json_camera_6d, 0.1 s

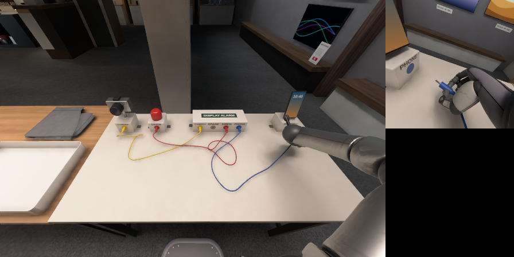R 497 64 661, 11 24 97, 98 14 -14, 1, tips 17 28 89, 16 46 91, 5 37 53, -8 36 47. Base. Head 0 46. Camera 569, 0 -69 -72
{"arm": {"position": [0.497, 0.064, 0.661], "rotation": [0.173, -0.961, 0.217, 0.979, 0.143, -0.144], "gripper": 0.001, "thumb": [0.017, 0.028, 0.089], "index": [0.016, 0.046, 0.091], "middle": [0.005, 0.037, 0.053], "ring": [-0.008, 0.036, 0.047]}, "base": [0.000, 0.000, 0.000], "head": [0.001, 0.803]}

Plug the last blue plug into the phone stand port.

{"arm": {"position": [0.528, 0.047, 0.694], "rotation": [0.074, -0.972, 0.223, 0.996, 0.062, -0.063], "gripper": 0.000, "thumb": [0.018, 0.046, 0.077], "index": [0.021, 0.026, 0.074], "middle": [0.005, 0.037, 0.053], "ring": [-0.008, 0.036, 0.047]}, "base": [0.000, 0.000, 0.000], "head": [0.001, 0.802]}
